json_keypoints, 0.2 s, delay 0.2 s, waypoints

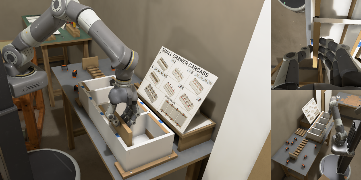R 189 -633 211, -2 2 -100, 96 -30 -2, 14, tips 0 -20 176, 30 17 178, 0 18 178, -30 18 178. Base. Camera -378 -1221 835, 64 58 -50, 69 -72 5
{"arm": {"points": [191.1, -634.8, 330.9, 173.0, -628.0, 211.2, 205.5, -638.0, 210.6], "thumb": [0.0, -19.8, 175.8], "index": [30.3, 17.5, 177.9], "middle": [0.0, 17.5, 177.7], "ring": [-30.3, 17.7, 177.9]}, "base": [0.0, 0.0, 0.000]}

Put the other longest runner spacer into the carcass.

{"arm": {"points": [187.4, -633.2, 285.8, 175.8, -626.3, 166.2, 195.8, -632.5, 165.7], "thumb": [0.0, -13.3, 173.5], "index": [30.3, 14.4, 176.9], "middle": [0.0, 13.4, 176.0], "ring": [-30.3, 13.5, 175.9]}, "base": [-0.7, 0.0, 0.001]}
